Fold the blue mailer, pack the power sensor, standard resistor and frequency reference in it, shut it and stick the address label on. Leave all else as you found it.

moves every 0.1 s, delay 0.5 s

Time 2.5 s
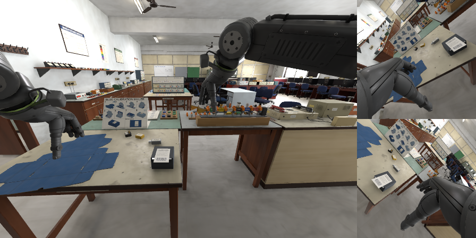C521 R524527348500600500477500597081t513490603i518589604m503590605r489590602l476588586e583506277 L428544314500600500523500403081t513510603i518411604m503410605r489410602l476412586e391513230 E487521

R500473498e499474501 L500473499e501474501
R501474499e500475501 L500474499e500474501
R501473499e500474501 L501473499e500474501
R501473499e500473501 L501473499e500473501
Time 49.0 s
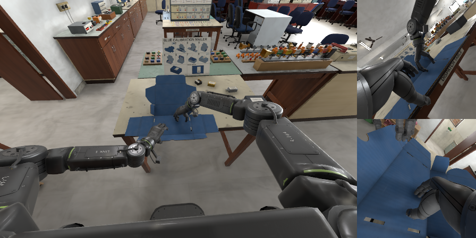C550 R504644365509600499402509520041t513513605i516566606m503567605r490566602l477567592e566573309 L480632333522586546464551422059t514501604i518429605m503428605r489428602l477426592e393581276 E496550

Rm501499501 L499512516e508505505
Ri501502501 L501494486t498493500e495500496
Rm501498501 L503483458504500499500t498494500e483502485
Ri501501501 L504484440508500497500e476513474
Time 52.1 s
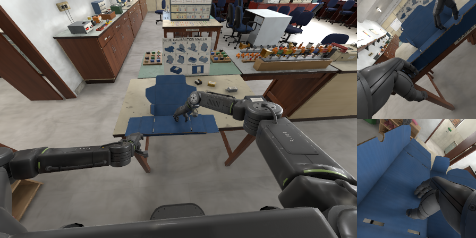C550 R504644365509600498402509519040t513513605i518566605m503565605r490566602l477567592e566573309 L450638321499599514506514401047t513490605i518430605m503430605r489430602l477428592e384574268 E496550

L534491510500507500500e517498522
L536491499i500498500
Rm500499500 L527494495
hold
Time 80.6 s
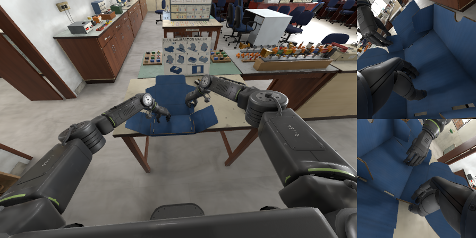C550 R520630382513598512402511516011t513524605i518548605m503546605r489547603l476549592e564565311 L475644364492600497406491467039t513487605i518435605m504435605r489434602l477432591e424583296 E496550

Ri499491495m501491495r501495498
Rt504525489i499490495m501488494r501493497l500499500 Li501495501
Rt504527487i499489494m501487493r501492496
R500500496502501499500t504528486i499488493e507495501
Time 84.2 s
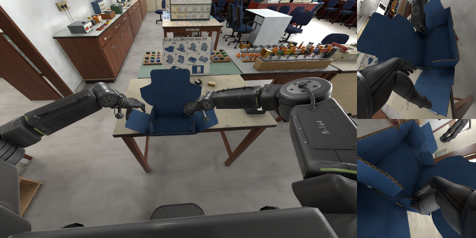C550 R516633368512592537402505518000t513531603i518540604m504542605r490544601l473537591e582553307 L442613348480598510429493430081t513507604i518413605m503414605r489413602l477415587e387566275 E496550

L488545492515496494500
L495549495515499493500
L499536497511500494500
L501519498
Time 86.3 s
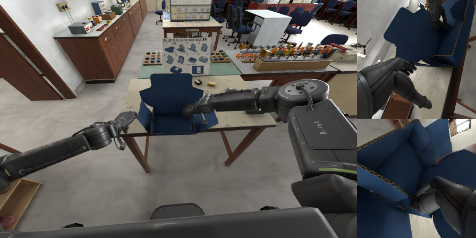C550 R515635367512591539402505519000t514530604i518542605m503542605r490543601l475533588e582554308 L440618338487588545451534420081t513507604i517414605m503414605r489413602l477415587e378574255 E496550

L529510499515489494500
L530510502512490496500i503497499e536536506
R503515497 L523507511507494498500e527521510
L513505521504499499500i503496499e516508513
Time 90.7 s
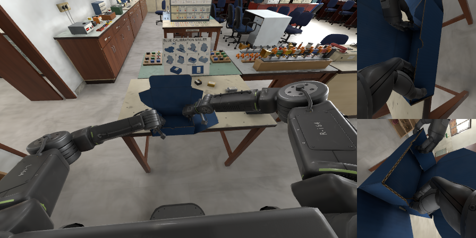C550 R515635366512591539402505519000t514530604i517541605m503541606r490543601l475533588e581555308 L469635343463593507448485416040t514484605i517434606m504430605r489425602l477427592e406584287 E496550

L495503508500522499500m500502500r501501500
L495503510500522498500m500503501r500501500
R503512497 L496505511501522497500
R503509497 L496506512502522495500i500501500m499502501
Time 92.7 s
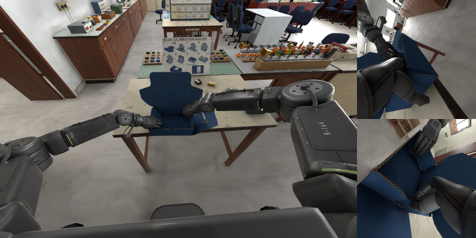C550 R515634365512592536402505520000t513530604i517541605m503542606r490543602l475535590e583554306 L462641349503592539400505495065t513499604i518422605m504422606r490421602l477421590e394579277 E496550

Li500502501
hold
Rl505501501
hold
Li500502500
Lt500493501i500499500m500505500r500505500l500511502
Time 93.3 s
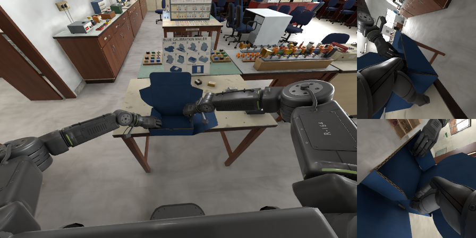C550 R515634364512593536402505520000t513530604i516541605m503542606r490543602l475536590e583554305 L462641349503592539400505495065t513499604i518422605m504422606r490421602l477421590e394579277 E496550

Li500498500
Lt500494500r500505500
Lt500497500m500499500r500505500l500506500
Lt500497500i500499500r500505500l500505500
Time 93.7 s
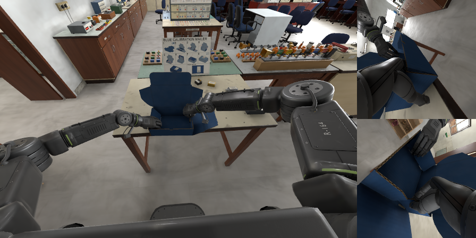C550 R515634365512593536402505520000t513530604i516541605m503542606r490543602l475536590e583554305 L462641349503592539400505495065t513499604i518422606m504422606r490421602l477421590e394579277 E496550

Lt500496500r500505500l500505500
Li500499500r500505500l500506500
Rt502513495i501494498l505501500 Lt500497500r499500500l500505500
Lt500496500i500499500r500499500l500505500
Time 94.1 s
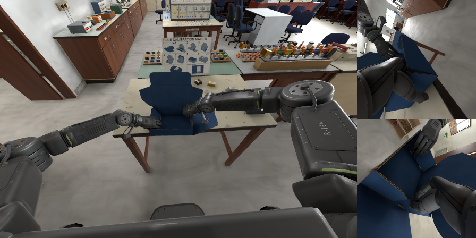C550 R515634365512592536402505520000t513530604i516541605m503542606r490543602l475536590e583554305 L462641349503592539400505495058t513493605i518420606m504425606r490426602l477431592e394579277 E496550

Lr500499500l500501500
Lt500497500l500499500
Lt500497500i500499500
R500502497 Lt500497500
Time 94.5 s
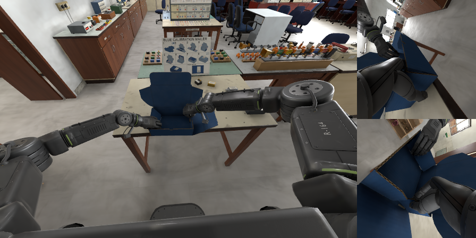C550 R515634365512592536402505520000t513530604i516541605m503542606r490543602l475536590e583554306 L462641349503592539400505495056t513489605i518419606m504423606r490429602l477438592e394579277 E496550

Lt500497500l500501500
Lt500497500l500501500
Lt499497500
Lt499497500
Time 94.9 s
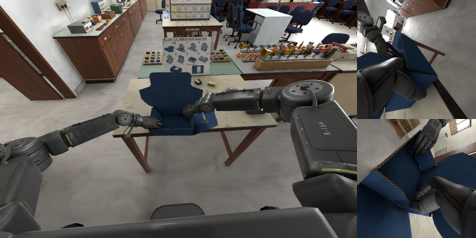C550 R515634365512592536402505520000t514530604i518541605m503541606r490543602l475535590e583554305 L462641349503592539400505495053t513486605i518418606m504423606r490428602l477438592e394579277 E496550

Lt500497500
Lt500496500
hold
Lt500497500
Lt500494499i500503501m500502500r500497500l500489500
Lt502481493i500511501m500506499l500485500
Lt504469486i499519501m500510498
Lt504468485i499519501m500512499r500501500
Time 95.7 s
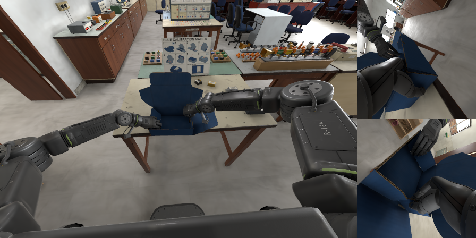C550 R515634365512593536402505520000t514530604i518541605m503541606r490543601l475535590e583554305 L462641349503592539400505495047t513479605i518417606m504423606r490428602l477438592e394579277 E496550

Rt501514495i498493497l500504502 L502499499t502477488i499516499m500512498r500505500l500503501
Lt501483492i500513498m500511499
Lt501482491i500513498m500510498r500505500
Lt501480490i500513498m500510498r500505500
Lt502478489i500513498m500511498r500505500
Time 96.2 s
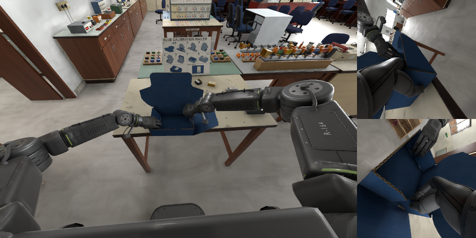C550 R515634364512593536402505520000t514530604i518541605m503540606r490543601l477536590e583554305 L462641349503592539400505495030t514469602i518425607m504427605r490426602l476425591e394579277 E496550

Li500514497m500512498r500505499
Lt502476488i500515496m500513497r500505499
Lt500483493i500510498m501510498
Rt500514495m500498498 Lt499486494i500506499m501508498l500499500
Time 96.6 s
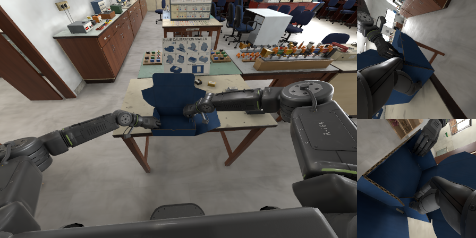C550 R515635364512593535402506520000t515530604i517541605m503539605r490543601l477539591e583554305 L462641348503592539400505495019t514464601i517432606m503432605r490430602l477427592e394579277 E496550

L501498499t499486493i500504499
Lt499483493i500506499m500509498r500502500
hold
L501498498
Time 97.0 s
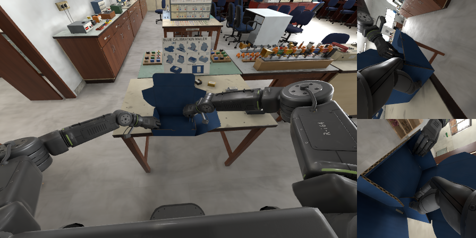C550 R515635364512593535402506520000t515530604i516541605m503539605r490543601l477539592e583554305 L462641348503592539400505495014t514462601i518435605m503435605r490435602l477427592e394579277 E496550

Lt500482492i500507499r500503500
Lm500510497
Li500508498
hold
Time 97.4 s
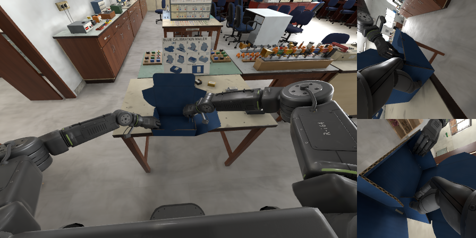C550 R515635364512593535402506520000t514530604i516542605m503540605r490543601l477539592e583554305 L462641348503592539400505495013t514462602i518436605m504436605r489436602l476426592e394579277 E496550

Lt499482491r501503499
Li499506499
Rt499513495i500491496m500498499
hold
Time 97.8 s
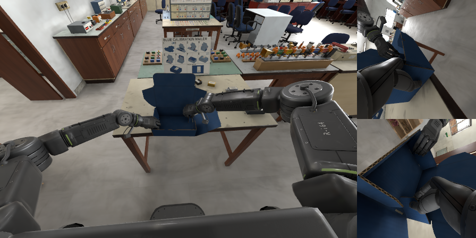C550 R515635364512593535402506520000t514530604i516542605m503540605r490543601l477539592e583554305 L462641348503592539400505495012t514462603i518437605m503437605r489436602l477426592e394578277 E496550

Li500506499
L500499499
Lm501509497
Rm501499500
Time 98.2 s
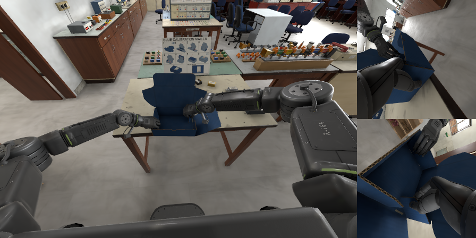C550 R515635364512593535402506520000t514530604i516542605m503540605r490543601l477539592e583554305 L462641348503592539400505495011t513462603i518438605m503438605r490437602l477426592e394578277 E496550

Li500507499m501510497
hold
hold
Li500506499
hold
Lr500502500
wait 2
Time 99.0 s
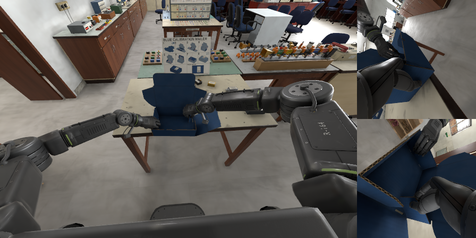C550 R515635364512593535402506520000t514531604i516542605m504540606r490543601l477539592e583554305 L462641348503592539400505495011t513461603i518438605m504438605r490437602l477426592e394578277 E496550

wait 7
Lt498483492r500503499
hold
hold
Rt498512496i500490496 Lt499482492i500506499m500510497
hold
Li500506499
Lt498482491m500511496
Lt498481491i500507498
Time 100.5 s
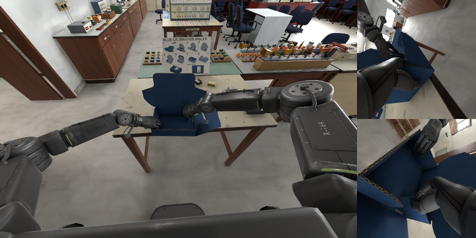C550 R515635364512593535402506520000t514531604i516542605m504540606r490543601l477539592e583554305 L462641348503592539400505495010t513461603i518439605m504438605r490438602l477426592e394578277 E496550

hold
Li500506499
Lm501511496r500503500
Lt499482492
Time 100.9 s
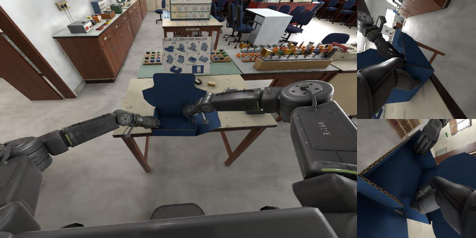C550 R515635364512593535402506520000t514530604i516542605m504540606r490543601l477539592e583554305 L462641348503592539400505495009t513461603i518440605m504439605r490438601l477426592e394578277 E496550

hold
hold
Rt499513495i500489496m499500500 Lt500479489i499508498r500503499
L500499499t500478488i499509498m500511496
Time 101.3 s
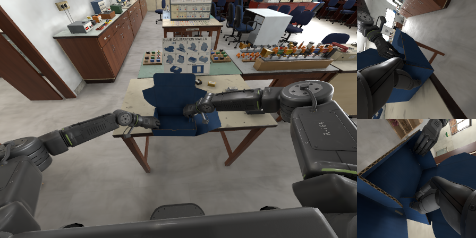C550 R515635364512593535402506520000t513530604i516542605m504540605r490543601l477539592e583554305 L462641348503592539400505495006t513459603i518441604m503440605r490439601l477426592e394578277 E496550

L500502499t500482491i499507498m500510496e501499502
L500505499t499486494i500504499m500508497r500502500l500499500
L500507499t499489495i500502499
L500510499t499490496i500501500m500507498r500501500
L500512499t500491496m500506498
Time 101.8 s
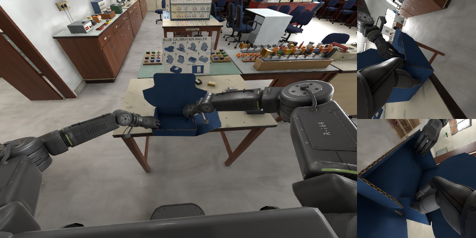C550 R515635364512593535402506520000t513530604i516542605m504540605r490543601l477539592e583554305 L462641348503592539400505495005t512459604i518442605m504441605r490439602l477426592e394579277 E496550

Rt499513496m501495498 L499514499t501492497i500499500
L499514499t503489496m500503500r500501500
Lt503490496
hold
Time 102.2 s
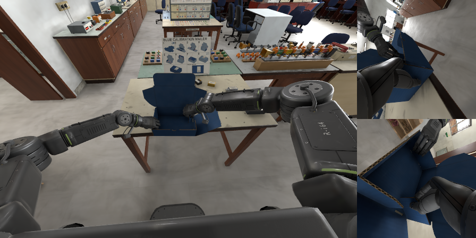C550 R515634364512593535402506520000t513530604i515542605m503540606r490543601l477539592e583554306 L462641349503592539400505495005t512459604i518442604m504441605r489440602l477426592e393578278 E496550

Lt503491496m500503499
Rt499514495m501498498 Lr500501500
hold
Li500499500
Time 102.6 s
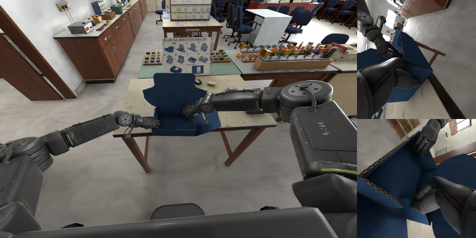C550 R515634365512593535402505520000t513530605i515541605m503539605r490543601l477539592e582554307 L462642349504592539400506495006t511460604i518441604m504441605r489440602l477426592e394579278 E496550

hold
Rt500507498i501495498m500499499 L499512500t503492497
Rt500499500i500500501m499500500 L499510500
Ri500501500m500501500r500501500l500501500 L499507500
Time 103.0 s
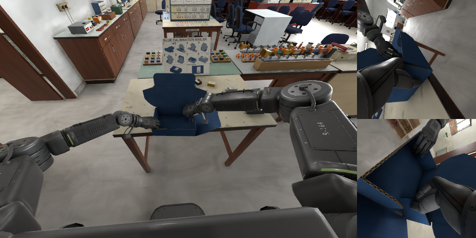C550 R515634365512593535402505520000t513529605i515541605m503539605r490543601l477539592e582555307 L462642349504592539400506495006t511460604i518441604m503441605r489439602l477426592e394579279 E496550

Rt500498500i499501500m500502500r500502500l500502500 L499505500
R500489497497501499500t500498500i499504501m501503500r500503500l500503500
R499468492493503498500t499498499i499505500m500503500r500504500l500504500 L499504499
R502452488490505498500t499493499i499514500m500513500r500508500l500513500
R508447485489506498500t499488500i501517500m500519502r500509500l500516501e513468492
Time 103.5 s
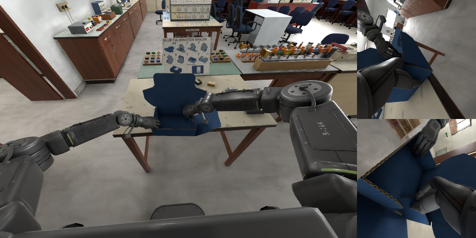C550 R515634365512593535402505520000t513529605i515542605m503540605r490543601l477539592e582554307 L462642349504592538400506495007t511460604i518440604m503441605r489439602l477426592e394579279 E496550

R521457485490506499500t500484500i501518500m500520501r500518501l500521500e519473488
R538471486492506500500t500488500i502515500m500512500l500515500
R552485488494506500500t500495500i502509500m500508499r500512500l500511500 Lt502492497
R561493488495506501500l500506500
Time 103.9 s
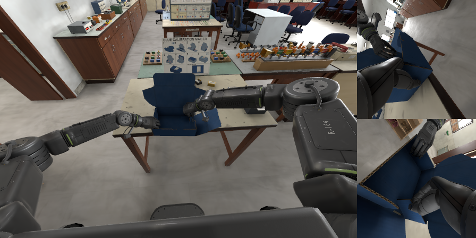C550 R515629363514594531403508522005t513526605i515543606m504543605r490546601l477543591e583552306 L462642349503592538400506495007t511460604i518440604m503441605r489439602l477426592e394579278 E496550

R564496488496505501500t500501500
R565497487496505502500t500501500i501501500e540507465
R565498488496505501500e536506464
R565498488496505501500e532506464
